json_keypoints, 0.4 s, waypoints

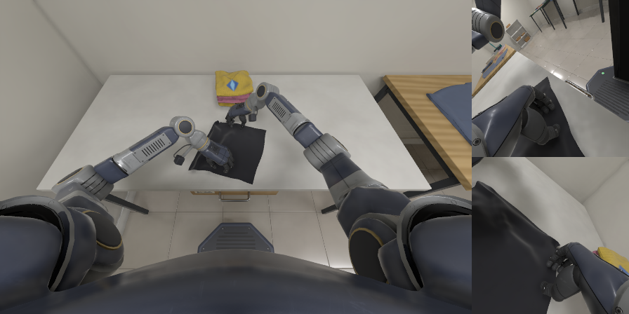R 618 -2 818, 0 1 -100, 30 96 1, 31, tips 15 24 124, 21 70 125, 4 70 125, -12 70 121, -27 73 109. L 388 66 818, -1 -2 -100, 30 95 -2, 31, tips 15 -24 124, 21 -70 126, 4 -70 125, -12 -71 121, -27 -72 110. Base. Head 0 60. Camera 101 1 1414, 50 0 -87, 0 -100 0
{"right": {"points": [618.1, -3.7, 938.1, 610.9, -26.6, 817.8, 626.0, 22.3, 818.5], "thumb": [15.3, 23.8, 124.2], "index": [20.6, 69.7, 125.0], "middle": [3.9, 70.2, 124.9], "ring": [-12.5, 70.2, 121.2], "little": [-27.4, 72.7, 109.4]}, "left": {"points": [390.0, 68.1, 938.2, 396.1, 90.1, 817.7, 380.8, 41.3, 818.9], "thumb": [14.9, -24.0, 124.2], "index": [21.0, -70.0, 125.8], "middle": [4.0, -70.1, 124.9], "ring": [-12.4, -70.8, 121.4], "little": [-27.2, -72.4, 109.5]}, "base": [0.0, 0.0, 0.000], "head": [-0.002, 1.048]}

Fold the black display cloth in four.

{"right": {"points": [617.3, -3.9, 936.5, 610.2, -26.7, 816.1, 625.3, 22.2, 816.8], "thumb": [15.4, 23.4, 124.3], "index": [20.6, 69.9, 125.0], "middle": [3.9, 70.3, 124.9], "ring": [-12.5, 70.1, 121.3], "little": [-27.3, 72.5, 109.4]}, "left": {"points": [390.0, 67.0, 936.0, 396.1, 89.1, 815.5, 380.8, 40.1, 816.6], "thumb": [15.5, -23.3, 124.5], "index": [21.0, -69.9, 125.8], "middle": [4.8, -70.0, 125.1], "ring": [-12.4, -70.7, 121.4], "little": [-27.0, -72.3, 109.5]}, "head": [0.000, 1.046]}
